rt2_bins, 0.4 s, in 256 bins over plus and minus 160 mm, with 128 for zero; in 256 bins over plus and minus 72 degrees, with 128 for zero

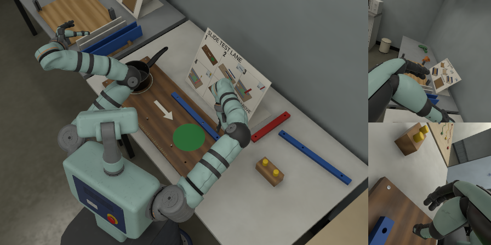R 496 -158 924, -30 20 -93, -56 -83 1, 36, tips 12 15 105, 20 63 106, 5 63 106. L 388 379 1353, 93 -17 -31, -16 -98 8, 81, tips 13 10 103, 18 -89 104, 3 -89 105. Base. Camera -210 -586 2259, 42 37 -83, 57 -82 -8

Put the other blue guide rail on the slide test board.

0 137 67 113 129 128 176 140 128 128 128 128 128 128 128 128 128 128 128 128 128 128 128 0 128 128 128 128 128 128 128 128 128 128 128 128
